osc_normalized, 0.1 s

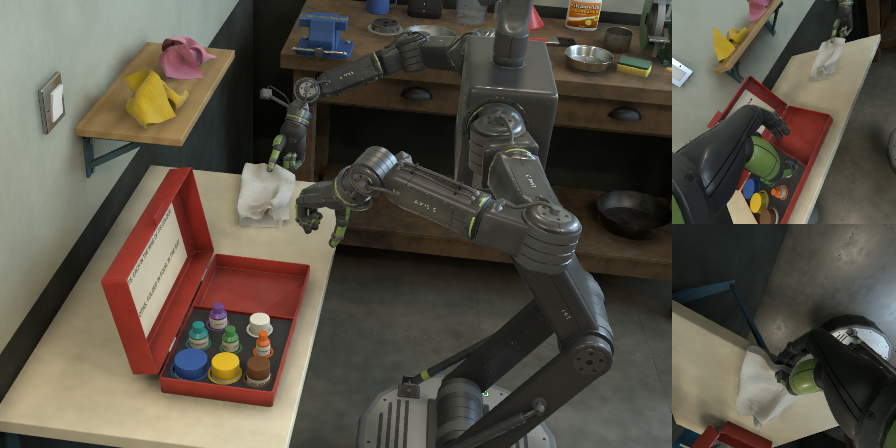R 527 -236 852, 24 94 -24, 3 -25 -97, 0, tips 15 42 123, 24 55 125, 6 54 124, -10 43 56, -22 42 51. L 340 336 1054, 8 -6 -100, -78 62 -10, 40, tips 15 -19 124, 24 -74 125, 6 -75 125, -10 -40 66, -22 -39 60. Base. Camera 212 1746 1965, 6 -84 -53, -99 -10 5

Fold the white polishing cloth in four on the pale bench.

[0.005, 0.008, 0.031, -0.067, 0.005, -0.001, 1.00, 0.000, 0.000, 0.000, 0.000, 0.000, 0.000, 0.000, 0.000, 0.000, 0.000, 0.000, 0.000, 0.000, 0.000, 0.000, 0.000, 0.000, 0.000, 0.000, 0.000, 0.000, 0.17, 0.000, 0.000, 0.000, 0.000, 0.000, 0.000, 0.000, 0.000, 0.000, 0.000, 0.000, 0.000, 0.000, 0.000, 0.000, 0.000, 0.000, 0.000]
